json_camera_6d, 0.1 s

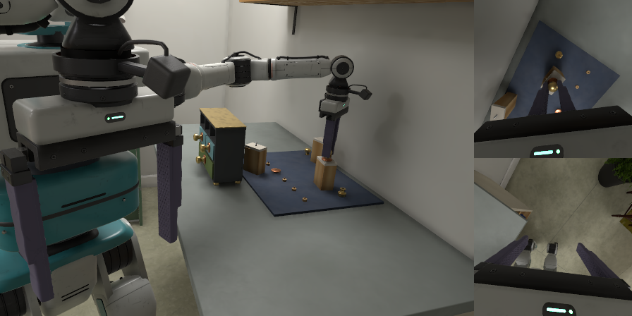R -130 99 380, -6 93 36, -69 22 -68, 128. L 283 -19 1130, -6 93 36, -54 27 -80, 23. Base. Camera 497, 6 -93 -36
{"right": {"position": [-0.130, 0.099, 0.380], "rotation": [0.717, 0.289, -0.634, -0.694, 0.222, -0.685], "gripper": 0.128}, "left": {"position": [0.283, -0.019, 1.130], "rotation": [0.842, 0.241, -0.482, -0.536, 0.273, -0.799], "gripper": 0.023}, "base": [0.000, 0.000, 0.000]}

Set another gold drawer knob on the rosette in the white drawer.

{"right": {"position": [-0.130, 0.099, 0.380], "rotation": [0.717, 0.289, -0.634, -0.694, 0.222, -0.685], "gripper": 0.128}, "left": {"position": [0.282, -0.014, 1.132], "rotation": [0.842, 0.241, -0.483, -0.536, 0.273, -0.799], "gripper": 0.012}, "base": [0.000, 0.000, 0.000]}
